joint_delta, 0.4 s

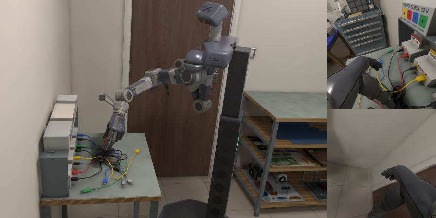R joints 27 5 -3 128 14 -98 -17, 390 -279 133, 0 0 -100, 100 0 0, 96, tips 15 -12 123, 21 106 124, 4 106 125, -13 107 122, -28 104 102. L joints -27 72 101 100 -90 -43 65, 401 501 116, 33 21 -92, 55 -84 0, 92, tips 15 8 124, 23 -99 126, 7 -99 125, -10 -40 66, -21 -39 59. Torso joints 661. Base. Camera -224 1760 834, 26 -90 -36, -95 -30 8

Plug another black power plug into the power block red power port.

R500501500500500499500500 L527494462428359383711471t500487501i501518500m500519500r500500500l500500500 B500500500
